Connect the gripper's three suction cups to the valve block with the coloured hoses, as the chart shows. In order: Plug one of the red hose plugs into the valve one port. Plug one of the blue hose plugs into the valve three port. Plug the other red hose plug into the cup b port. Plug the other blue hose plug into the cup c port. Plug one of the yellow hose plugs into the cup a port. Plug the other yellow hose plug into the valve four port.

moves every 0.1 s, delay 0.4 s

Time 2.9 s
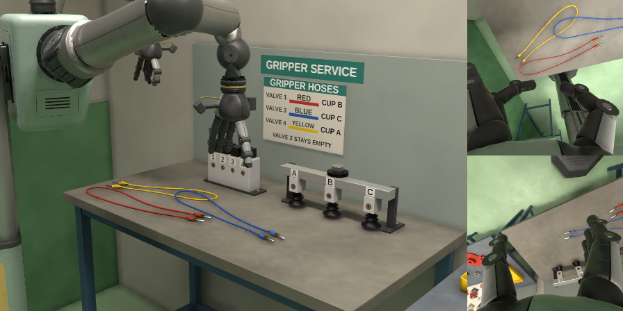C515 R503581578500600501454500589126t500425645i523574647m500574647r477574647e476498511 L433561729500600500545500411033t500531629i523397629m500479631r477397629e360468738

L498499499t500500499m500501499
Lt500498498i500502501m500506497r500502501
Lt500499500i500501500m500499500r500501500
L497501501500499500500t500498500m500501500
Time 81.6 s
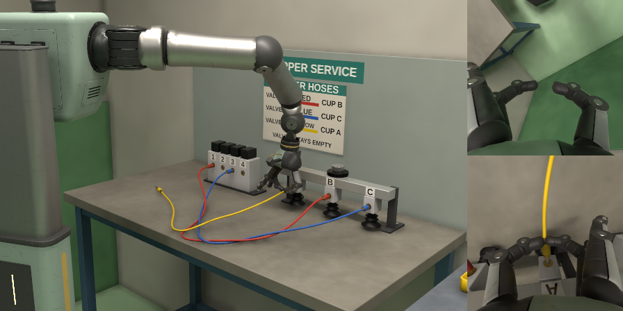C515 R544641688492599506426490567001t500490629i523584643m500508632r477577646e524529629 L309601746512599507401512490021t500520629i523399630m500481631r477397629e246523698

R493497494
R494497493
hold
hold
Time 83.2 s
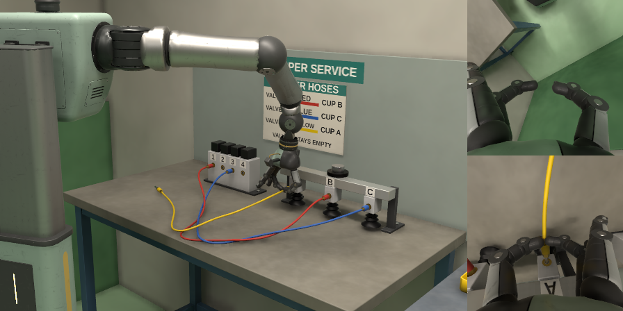C515 R543641688493599508427489567000t500489630i523583643m500507632r477577646e524528624 L310601747511599507401512490021t500520629i523399630m500481631r477397629e246523697

hold
hold
R506498507
R509498510
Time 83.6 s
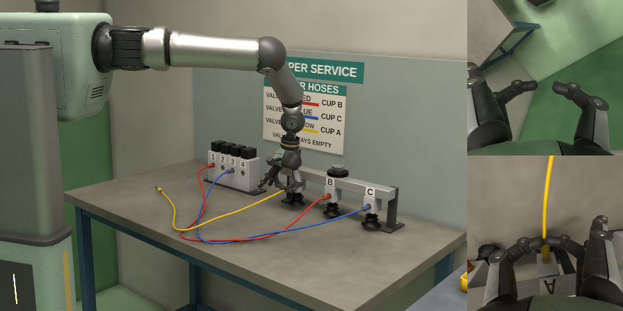C515 R544641689492599508427489567000t500489630i523583643m500507632r477577646e524528626 L310601747511599507401512490021t500520629i523399630m500481631r477397629e246523697

R511497512
R513497514
R512498514
hold
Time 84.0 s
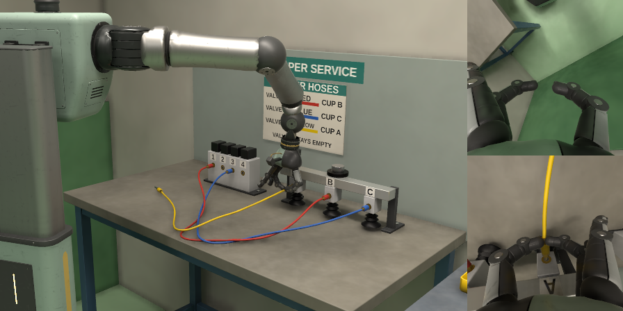C515 R544641689492599508426489567000t500489630i523583643m500507632r477577646e524528627 L310601747511599507401512490021t500520629i523399630m500481631r477397629e246523697

hold
hold
R501498502
R497498497
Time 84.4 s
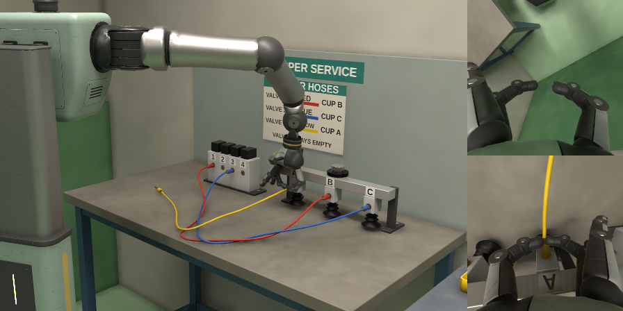C515 R546641691492599508427489567000t500489630i523583643m500507632r477577646e524529630 L309601747511599507401512490021t500520629i523399630m500481631r477397629e246523698

R496498496
hold
hold
hold
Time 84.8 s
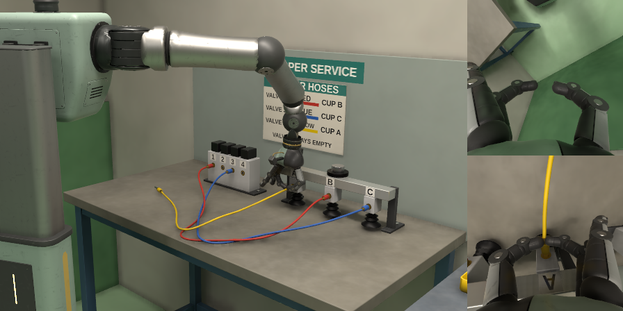C515 R546640691493599508427489567000t500489630i523583643m500507632r477577646e524529629 L309601747511599507401512490021t500520629i523399630m500481631r477397629e246523698

R497498497500499499500
R496498496i500507495r500501499e500496500
Rt500513489m500478482r500507496
Rt500502496i500514490m500495493r500517490
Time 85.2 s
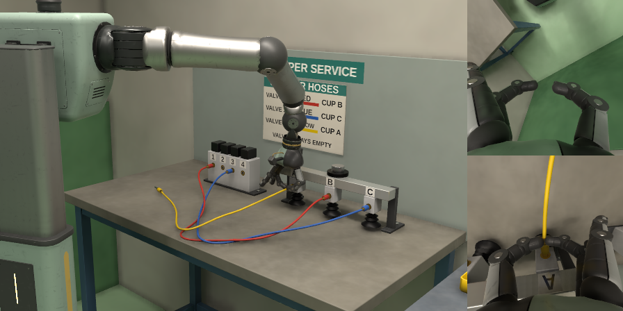C515 R546640691493599509427489567000t500489630i523583643m500507632r477577646e524528627 L310601747511599507401512489021t500520629i523399630m500481631r477397629e246523697

Rt500493499i500519486m500508498r500518489
Rt500492499m500511498r500514491
Rt500492500i500511491m500512500r500511492
Rt500496500i500504496m500506501r500508494
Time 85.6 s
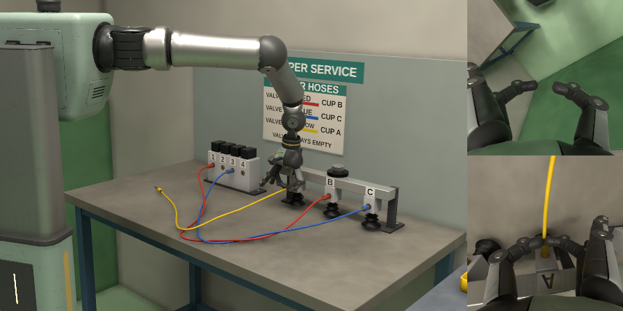C515 R546640691494599509426489566000t500489630i523585643m500507632r477579645e524527627 L310601747511599507401512490021t500520629i523399630m500481631r477397629e246523697

Rt500499500i500503497
R500498499t500499500
R497487496i500503498
R491475491m500501500
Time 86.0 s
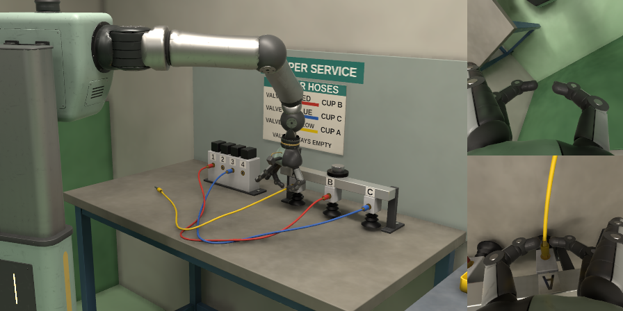C515 R545640690494599509426489566016t500482629i523600631m500516630r477597633e524527626 L310601747511599507401512490021t500520629i523399630m500481631r477397629e246523697

R477470482500499500500t500499500i500503497
R463472478500496500500
R452483494500490500500i500501499
R445493516500484500500
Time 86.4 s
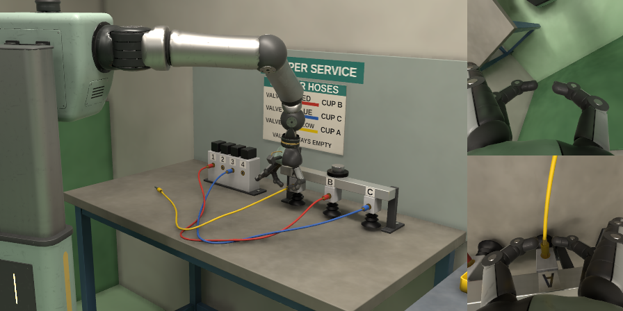C515 R545638690494599509426489566019t500481629i523600631m500518631r477603629e524527625 L310601747511599507401512490021t500520629i523399630m500481631r477397629e246523697

R443499528500480500500
R445500530501480500500e503495535
R445500530501480500500e502494541
R445499528501480500500e498494546
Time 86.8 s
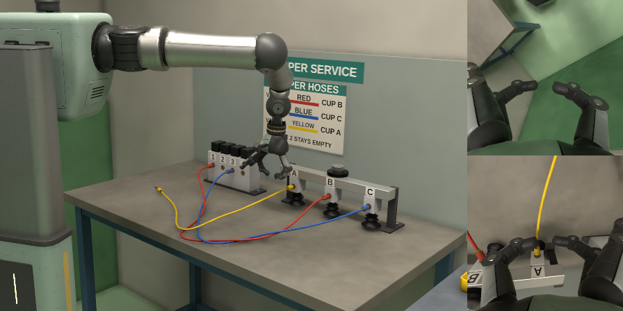C515 R530627684494599509421489561021t500480629i523603629m500519631r477603629e523525612 L310601747511599507401512490021t500520629i523399630m500481631r477397629e246523697

R445499528502480500500
R445499529502480501500
R445500529501479501500
R445499530501479500500
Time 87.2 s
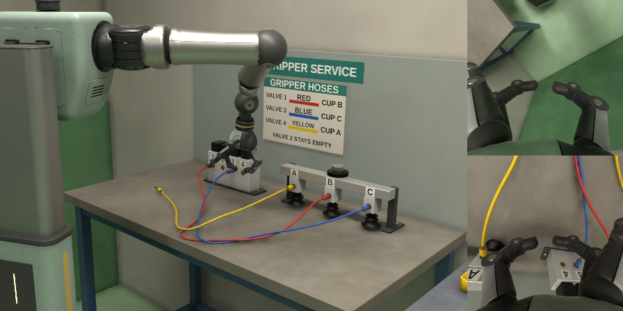C515 R506627698492599507406490534021t500480629i523603629m500519631r477603629e524524627 L310601748511599507401512490021t500520629i523399630m500481631r477397629e246523698

R446499529501480500500e478499555
R446500529501481501500e474498554
R445500529502480501500e470500552
R446502528502481501500e466501549
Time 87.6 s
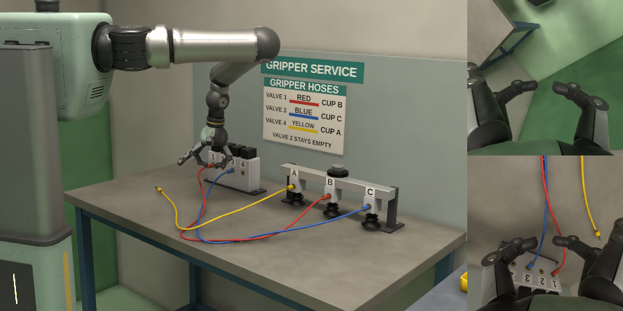C515 R481627711490599507401490503021t500480629i523603629m500519631r477603629e521523649 L310601747511599507401512490021t500520629i523399630m500481631r477397629e246523697

R450512525501484501500
R458523520501489500500
R471524514501494500500
R485520506
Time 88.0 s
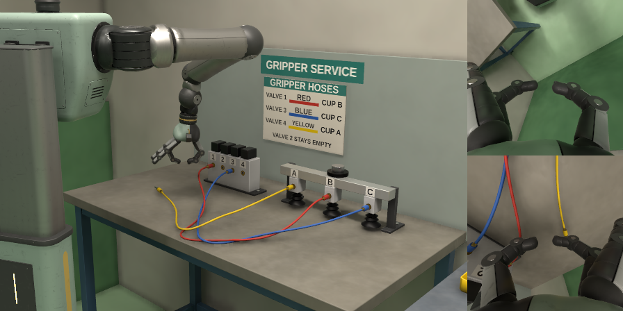C515 R457628724488599505404490473021t500480629i523603629m500519631r477603629e510523672 L310601747511599507401512490021t500520629i523399630m500481631r477397629e246523697

R495511500501499501500
R500503498
hold
hold
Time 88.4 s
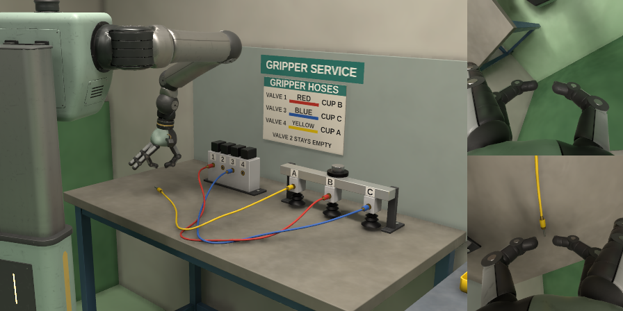C515 R438636734488599503411490456021t500480629i523603629m500519631r477603629e495528689 L309601747511599507401512490021t500520629i523399630m500481631r477397629e246523697

R502511498
R503525497500499500500
R504534495500498500500
R505535495
